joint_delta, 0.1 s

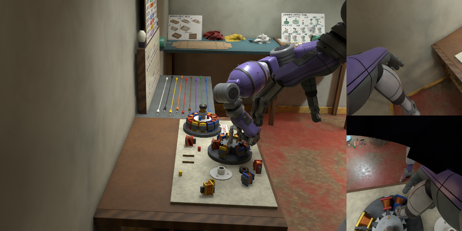R joints 72 45 -82 82 88 -99 -99, 369 -281 95, 0 -44 -90, -80 54 -26, 20, tips 15 23 125, 15 72 126, 6 44 74, -10 40 66. L joints 88 65 -50 124 71 -96 51, 420 242 415, 0 0 -100, -100 0 0, 96, tips 15 12 123, 21 -106 124, 4 -106 125, -13 -107 122. Torso joints 531. Base. Camera 645 870 684, 0 -92 -39, -100 0 1

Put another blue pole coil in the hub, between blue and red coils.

R492493496490490510498493t500505500i500494500m500500500r500500500 B500500500
